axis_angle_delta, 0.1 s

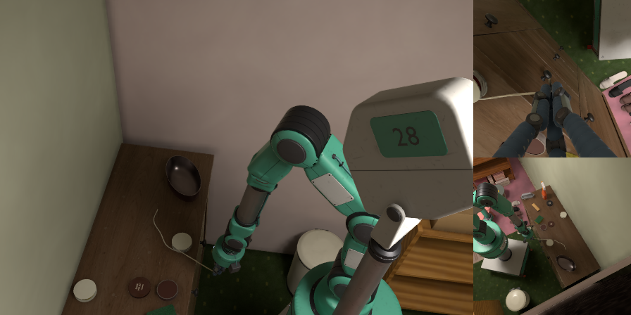R 440 124 841, 18 7 -98, -79 -58 -19, 4. Camera -114 807 2440, 41 -53 -74, -73 -68 8

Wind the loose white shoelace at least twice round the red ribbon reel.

position: 2.0 -5.8 0.1; rotation: -0.85 0.50 0.16 3.1; gripper: 0.0
